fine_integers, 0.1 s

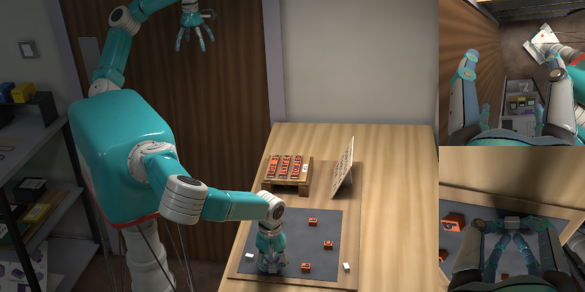R 247 -507 30, 4 8 -100, -27 96 7, 21, tips 0 -23 122, 23 0 122, 0 11 118, -11 0 118. L 419 301 419, 0 0 -100, 0 -100 0, 126, tips 0 73 123, 73 0 123, 0 -73 123, -73 0 123. Base. Camera -295 -1533 1092, 33 80 -50, 89 -44 -11
24688,-50683,3033,-4147,30598,1205,2062,0,-2254,12228,2305,0,12233,0,1148,11819,-1115,0,11811,41917,30117,41888,31411,10,-21,12610,0,7272,12312,7280,0,12308,0,-7278,12309,-7279,0,12309,0,0,0

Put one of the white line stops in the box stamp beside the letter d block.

24742,-50685,3314,-4146,30597,1205,556,0,-1531,11957,1138,0,11807,0,1119,11785,-1080,0,11793,41926,30117,41884,31410,10,-13,12610,0,7273,12312,7281,0,12308,0,-7278,12309,-7280,0,12308,16,-1,0
